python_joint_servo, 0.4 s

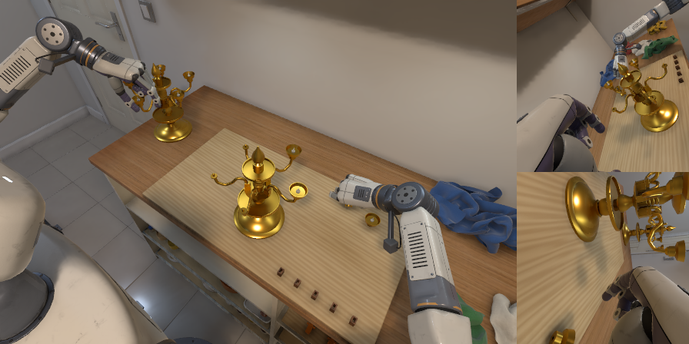R joints 73 47 -71 75 120 -58 -108, 667 -200 964, 57 24 -78, -33 94 5, 44, tips 15 7 124, 15 87 126, 6 44 74, -10 40 66, -21 39 60. L joints 102 82 -72 105 131 -72 -33, 452 302 1194, 13 -27 -95, -43 85 -30, 33, tips 15 -14 125, 15 -80 126, 6 -44 74, -10 -40 65, -21 -39 60. Torso joints 674. Base. Camera 131 -288 1603, 54 40 -74, 59 -81 -1
right.servo_j([1.275, 0.828, -1.244, 1.311, 2.100, -1.016, -1.887])
right.gripper.move(0.044)
right.move_thumb(0.015, 0.007, 0.124)
right.move_index(0.015, 0.087, 0.126)
right.move_middle(0.006, 0.044, 0.074)
right.move_ring(-0.010, 0.040, 0.066)
right.move_little(-0.021, 0.039, 0.060)
left.servo_j([1.784, 1.423, -1.260, 1.840, 2.286, -1.265, -0.579])
left.gripper.move(0.033)
left.move_thumb(0.015, -0.014, 0.125)
left.move_index(0.015, -0.080, 0.126)
left.move_middle(0.006, -0.044, 0.074)
left.move_ring(-0.010, -0.040, 0.065)
left.move_little(-0.021, -0.039, 0.060)
torso.move(0.674)
base.move(0.000, 0.000, 0.000)

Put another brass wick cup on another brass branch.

right.servo_j([1.218, 0.746, -1.187, 1.093, 2.185, -1.138, -2.278])
right.move_thumb(0.015, 0.006, 0.124)
right.move_little(-0.021, 0.040, 0.059)
left.servo_j([1.784, 1.424, -1.260, 1.842, 2.286, -1.264, -0.579])
left.move_thumb(0.015, -0.013, 0.125)
left.move_middle(0.006, -0.043, 0.073)
left.move_little(-0.021, -0.039, 0.059)
